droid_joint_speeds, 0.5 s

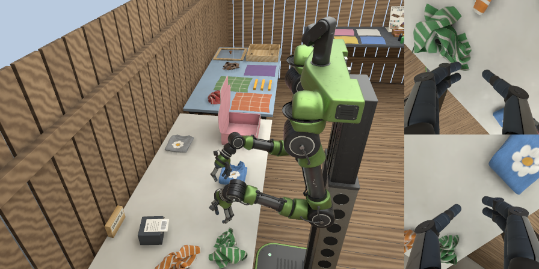R joints -19 -11 121 17 -67 150, 443 -71 150, 14 0 -99, -68 -73 -9, 38, tips 0 -28 146, 12 27 147, -12 27 147. L joints 2 -23 131 24 -70 142, 385 188 148, 9 0 -100, 82 -57 7, 38, tips 0 28 146, 12 -27 147, -12 -27 147. Torso joints 715. Base. Camera 152 1161 1299, 24 -79 -56, -97 -24 -7

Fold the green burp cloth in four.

[-0.44, 0.07, -0.15, -0.08, 0.05, 0.06, 0.74, 0.000, 0.003, -0.001, 0.000, -0.003, -0.001, 0.000, -0.004, 0.000, 0.30, 0.15, -0.20, 0.39, -0.44, -0.84, 0.75, 0.000, -0.007, -0.001, 0.000, 0.005, -0.001, 0.000, 0.007, -0.002, 0.000, 0.000, 0.000, 0.000]
